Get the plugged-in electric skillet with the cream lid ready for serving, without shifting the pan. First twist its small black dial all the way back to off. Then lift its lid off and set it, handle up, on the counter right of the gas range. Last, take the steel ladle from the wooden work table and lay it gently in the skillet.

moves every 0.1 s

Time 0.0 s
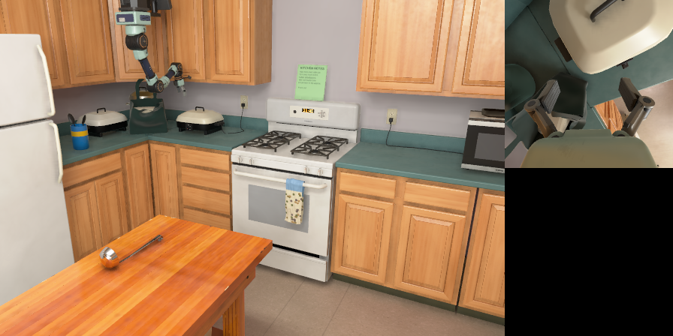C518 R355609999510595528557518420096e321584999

hold
R500503500
R500510500e500509500
R500518500e500518500
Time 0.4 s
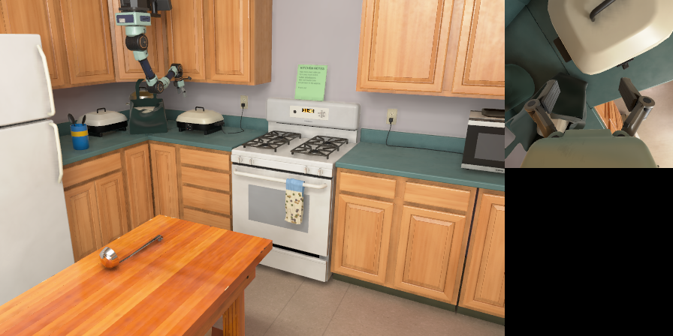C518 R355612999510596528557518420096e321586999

R500524500e500523499
R500525500e499523499
R500524500e500522499
R500518500e500520501
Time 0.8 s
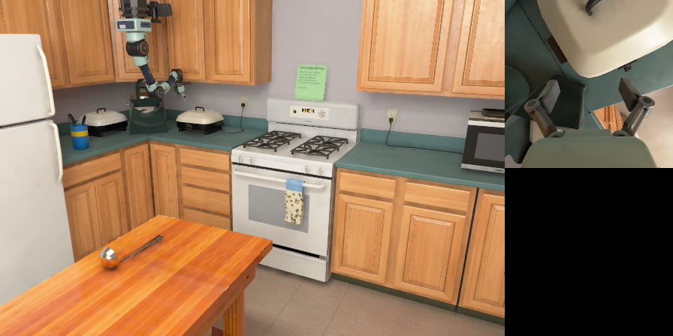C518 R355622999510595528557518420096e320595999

R500509500e501515502
hold
hold
hold
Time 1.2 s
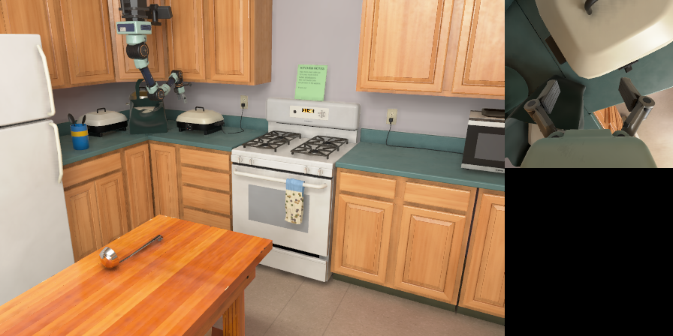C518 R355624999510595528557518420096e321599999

hold
hold
B501495500
B502482500
B503466500
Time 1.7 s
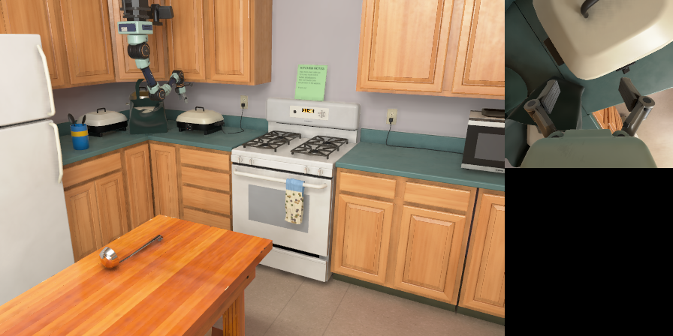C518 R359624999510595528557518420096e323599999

B504453500
B506445500
B506443500
B505448500
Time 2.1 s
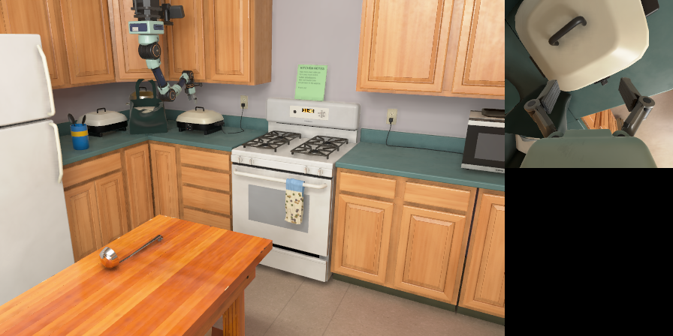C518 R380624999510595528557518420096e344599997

B504458500
B503470500
B502486500
hold
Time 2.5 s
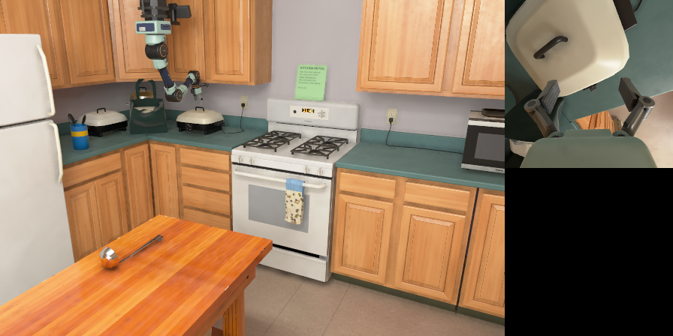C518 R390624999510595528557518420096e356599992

hold
hold
hold
hold
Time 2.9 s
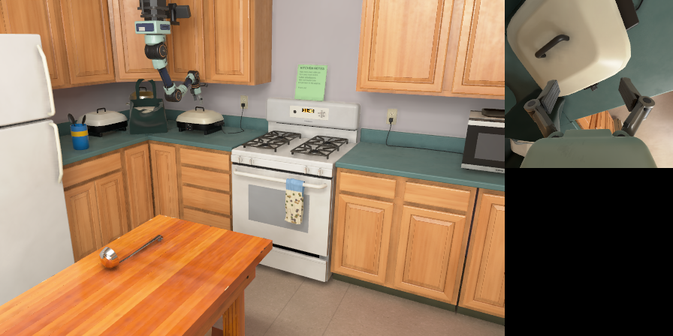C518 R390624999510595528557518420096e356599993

R491509493507500496460
R481519485515501492460
R472529476520501489460
R470530476524501487500
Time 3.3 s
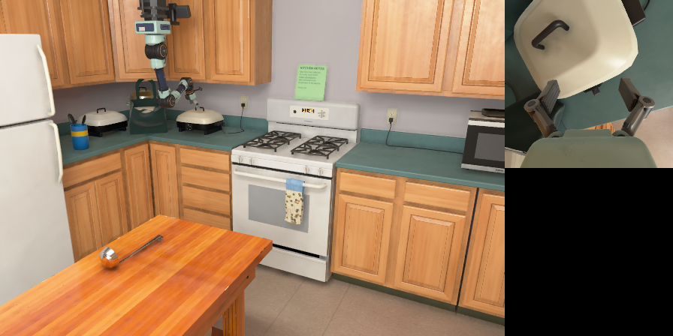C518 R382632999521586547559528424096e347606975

R468531475525502486500
R467532473526502485500
R471530477525501486460
R474530480524501487464
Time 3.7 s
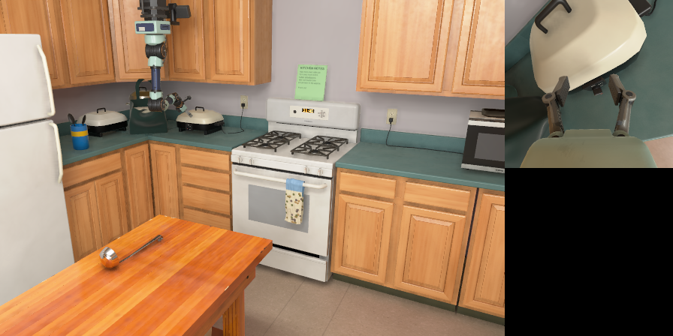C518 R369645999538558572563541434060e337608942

R478528486521500489500
R482525491516499492500
R485522494513499493500
R486522494512500494500
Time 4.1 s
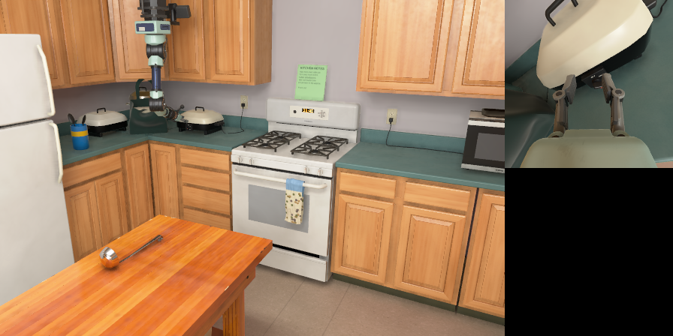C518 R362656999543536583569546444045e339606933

R487522494513500493500
R486523494514501492500
R485524493515501492500
R485521495515500493500
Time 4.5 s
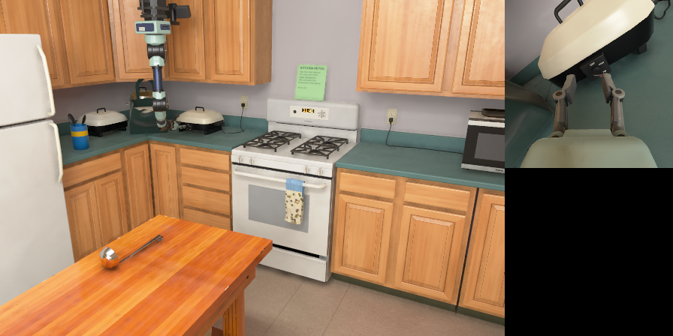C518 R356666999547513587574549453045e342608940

R490513497510499496500
R496505499
hold
hold
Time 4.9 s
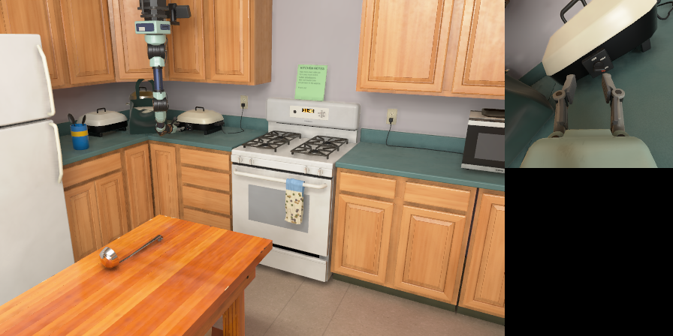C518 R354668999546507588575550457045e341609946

R511508507
R521516515
R524515522
R520510523
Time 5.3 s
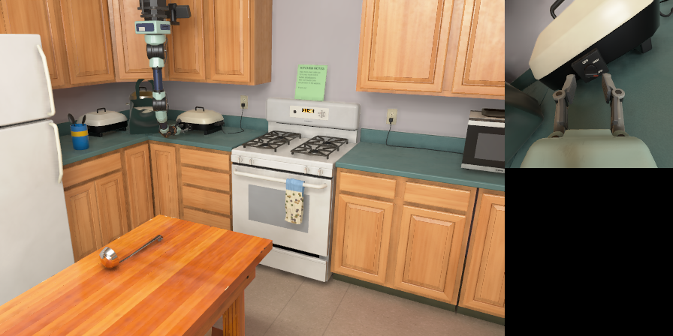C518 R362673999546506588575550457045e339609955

R514505520
R509502514
R505501508
R502501503
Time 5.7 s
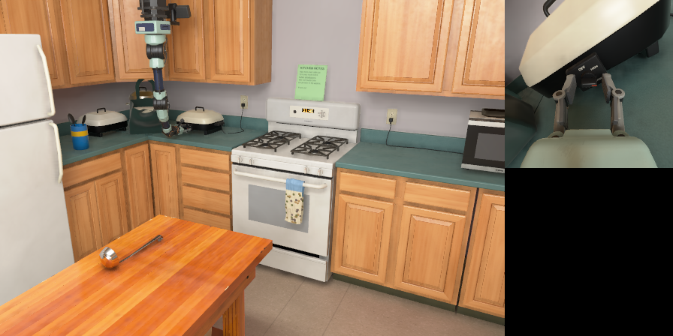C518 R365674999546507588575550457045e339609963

hold
hold
R500500501500500500460
R501500503500500500460
R501500503500500500460
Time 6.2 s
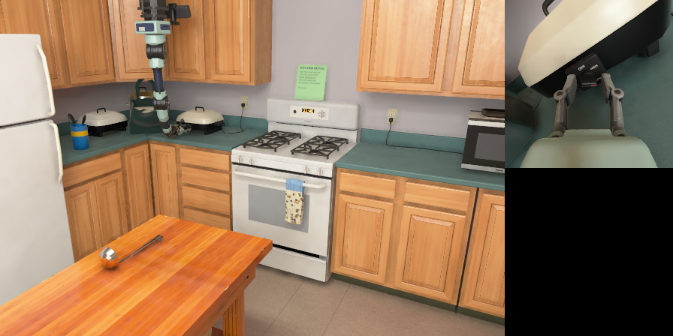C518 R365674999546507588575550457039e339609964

R501500501499500499461
R500501499497500495500
R500500499494499488500
R500500499489499479500
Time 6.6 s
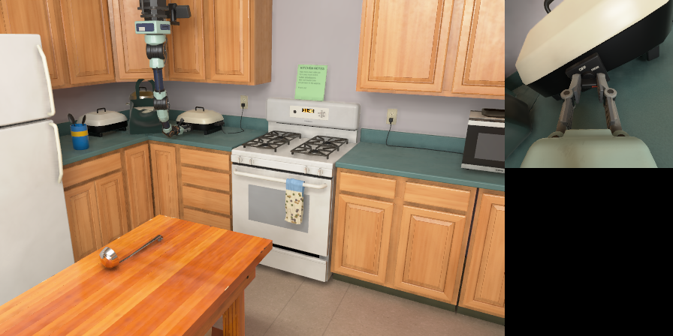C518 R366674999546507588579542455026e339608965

R500500499484498471500
R500500499482497467500
R500500499481497465500
R500500499481497465500
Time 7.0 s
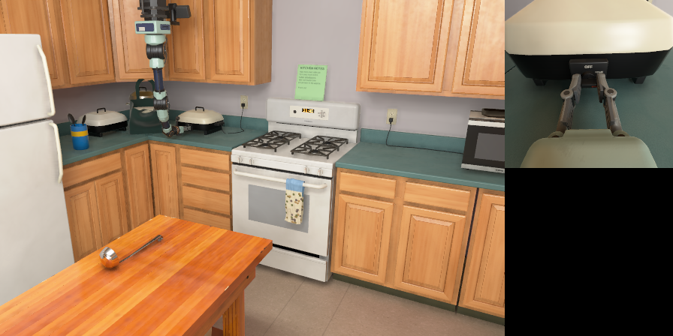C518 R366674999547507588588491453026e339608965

R500500500481496466500
R500500500481496465500
R500500500481497465500
R500500500481497466500
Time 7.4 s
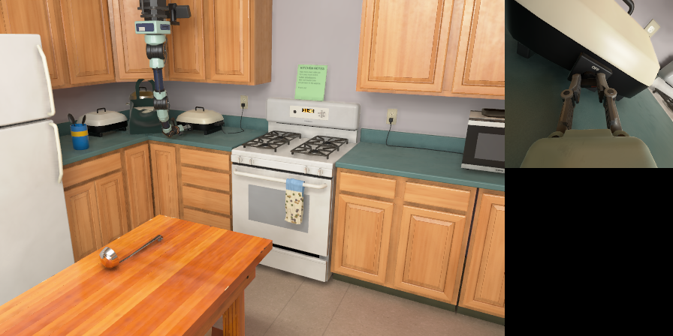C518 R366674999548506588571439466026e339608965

R500500500480496465500
R500501500480495465500
R500501500480496466500
R500501500482497470500
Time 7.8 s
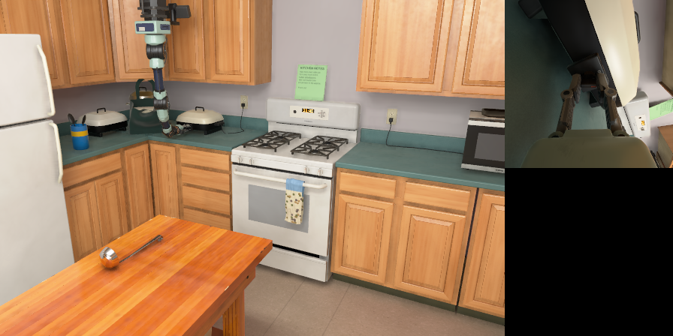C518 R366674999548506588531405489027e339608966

R500501500484497474500
R500501500487497480500
R500501500491498487500
R500501500495499494500
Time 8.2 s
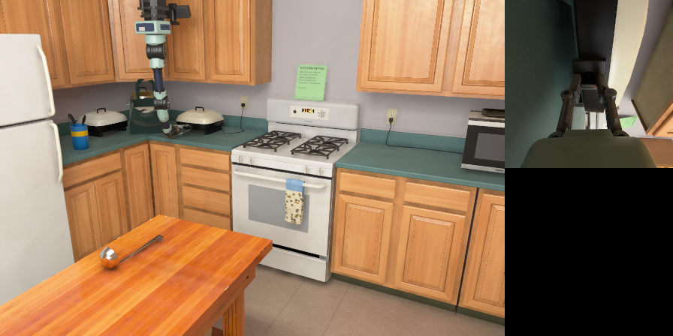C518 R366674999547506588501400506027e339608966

hold
hold
hold
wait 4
R499502500498500499511
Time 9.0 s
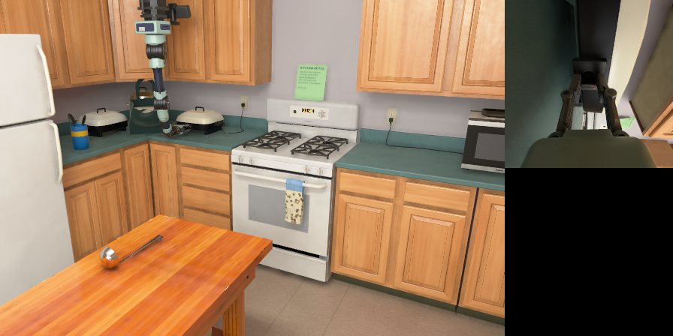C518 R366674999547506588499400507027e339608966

hold
hold
R500500500
R497497494500500502500
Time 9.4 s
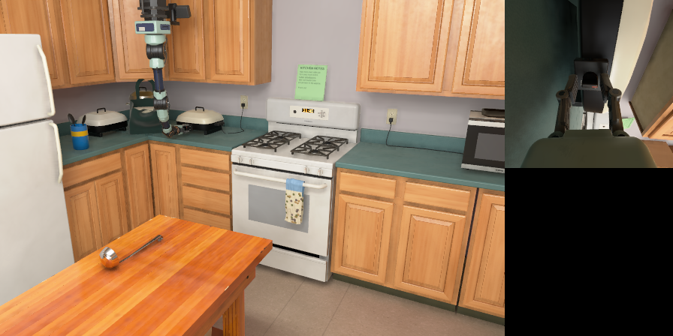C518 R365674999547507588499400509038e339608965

R491494482501500505500
R488488475502501512500
R490479480504503521500
R494473488506504528500
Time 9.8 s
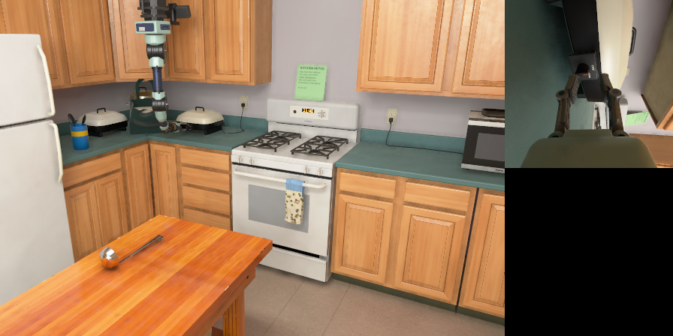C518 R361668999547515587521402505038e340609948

R496471494506505532500
R498471498506506532500
R499472500507508532500
R501473501507509531500
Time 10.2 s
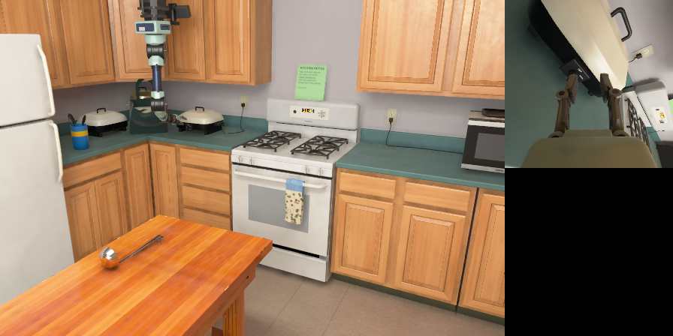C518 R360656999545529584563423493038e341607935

R501475503506510532500
R503478506505511531500
R504480509505512530500
R507483512505514530500
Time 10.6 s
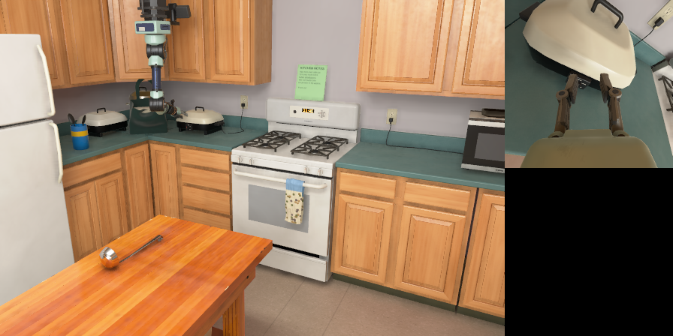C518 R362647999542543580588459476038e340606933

R508486515505514529500
R510488519504515529500
R511490521504516528500
R512489523504518528500
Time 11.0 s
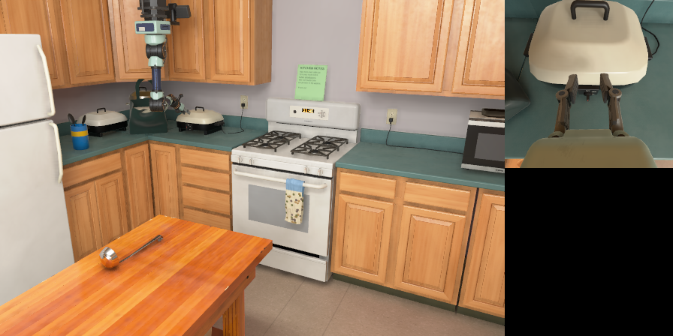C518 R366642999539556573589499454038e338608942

R511490521503519528500
R511490522502519527500
R512491522502520526500
R512491522502521525500
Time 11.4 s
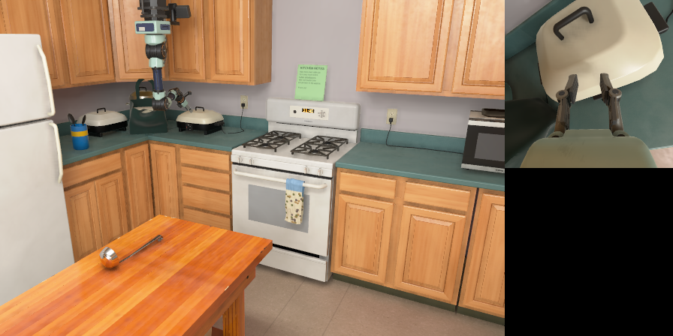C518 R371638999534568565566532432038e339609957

R512490522502522524500
R513489523501523524500
R512490522500524523500
R512489522500525522500
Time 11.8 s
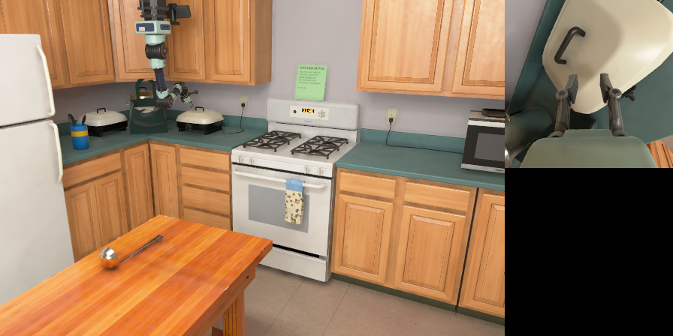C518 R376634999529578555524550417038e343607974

R512489522500525521500
R513489522499526521500
R513489523499526520500
R512489523499524517500
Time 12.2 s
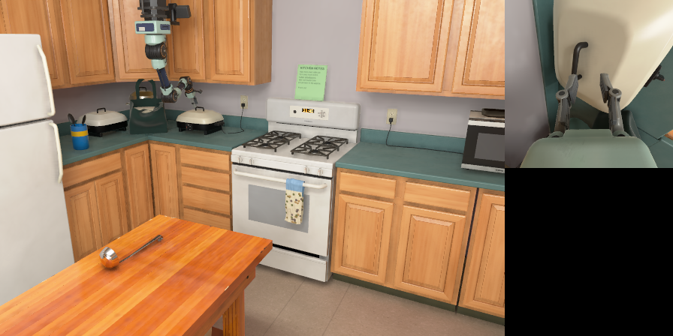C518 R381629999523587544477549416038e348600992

R512489522499521514500
R509492517499514509500
R504496508499506504500
hold
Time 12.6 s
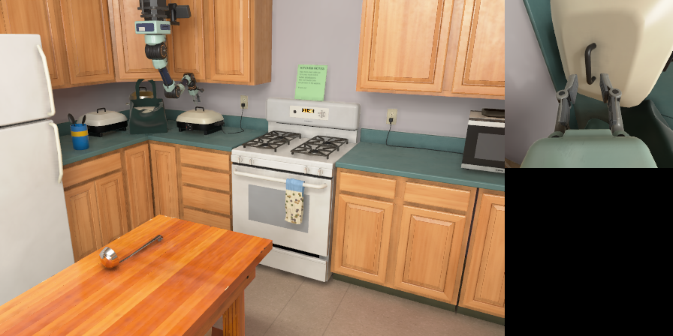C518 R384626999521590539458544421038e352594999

hold
hold
R502510506
R504521511
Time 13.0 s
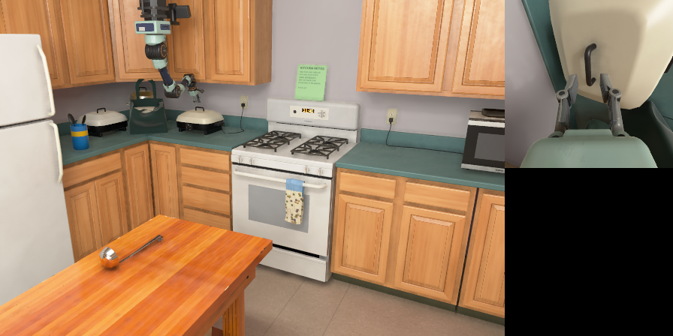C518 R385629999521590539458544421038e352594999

R504523511
R504522509
R504518508
R503513506
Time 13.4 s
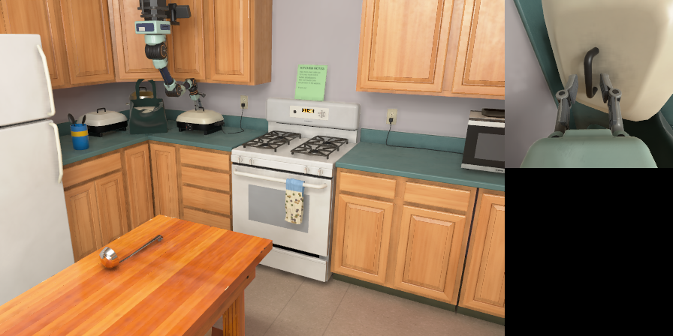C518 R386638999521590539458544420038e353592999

hold
hold
R500500500
hold
R500500500500500500462
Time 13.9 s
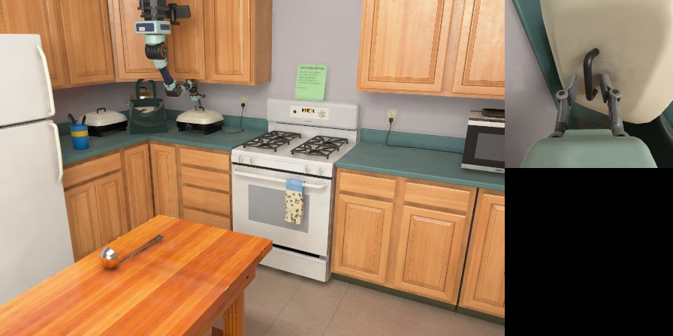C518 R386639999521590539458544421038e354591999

hold
hold
hold
hold
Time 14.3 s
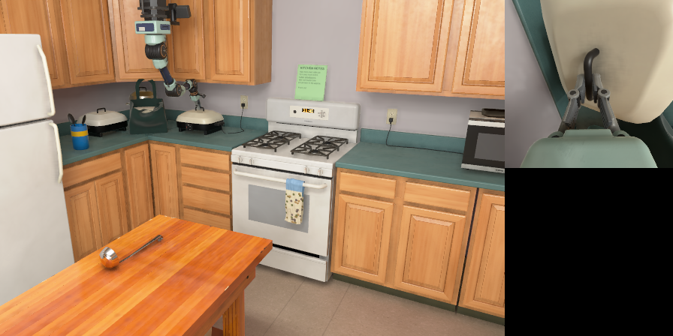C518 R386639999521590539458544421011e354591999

hold
R500499500
R500493499
R499485497
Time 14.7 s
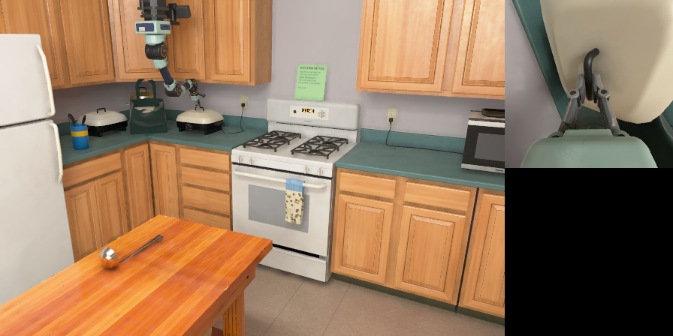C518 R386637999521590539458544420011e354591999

R493478488
R486477476
R483483468
R484488470
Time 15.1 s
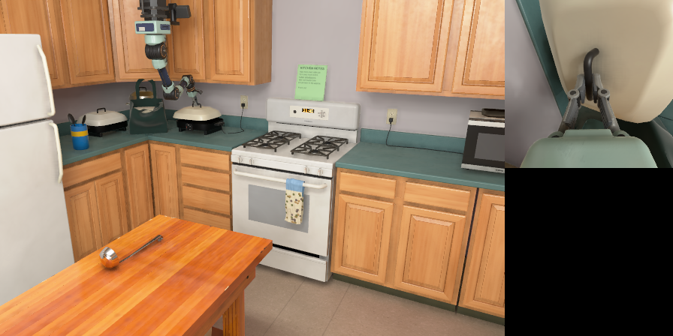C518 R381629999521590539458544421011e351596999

R489495481
hold
hold
hold
